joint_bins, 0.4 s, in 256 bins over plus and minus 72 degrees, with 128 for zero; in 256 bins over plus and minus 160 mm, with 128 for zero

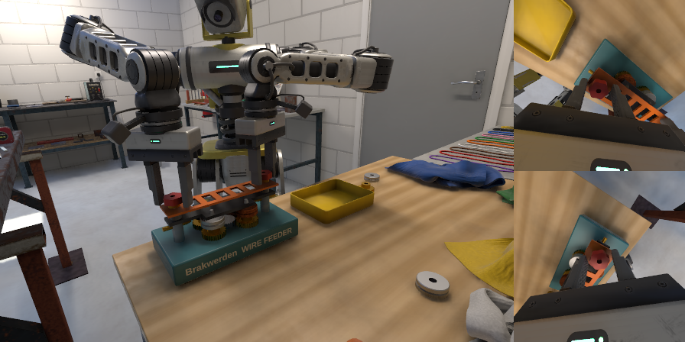R joints 103 15 -116 66 -68 75 61, 546 -94 128, 0 0 -100, -28 -96 0, 44. L joints 83 25 -83 94 83 -95 -57, 451 69 128, 0 0 -100, 81 -59 0, 44. Torso joints 395. Base. Camera 1008 39 327, -95 3 -32, 5 100 -5

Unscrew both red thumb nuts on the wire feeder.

133 126 118 129 137 122 215 101 129 128 127 128 129 129 39 101 128 128 128 128
